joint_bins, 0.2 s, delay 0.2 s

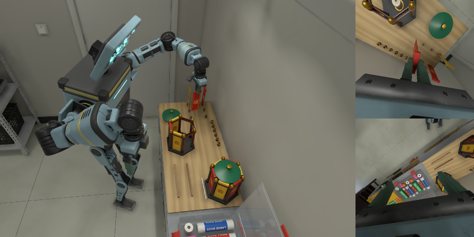R joints 164 52 -132 75 -58 115 -165, 378 -453 592, 0 0 -100, 0 100 0, 110. L joints 122 45 -111 90 107 -87 80, 487 284 341, -1 0 -100, -62 78 1, 12. Torso joints 518. Base. Camera 605 -877 1273, -14 68 -72, 97 24 4

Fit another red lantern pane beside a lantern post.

128 128 128 128 128 128 128 255 128 123 134 134 128 127 112 0 128 128 128 128
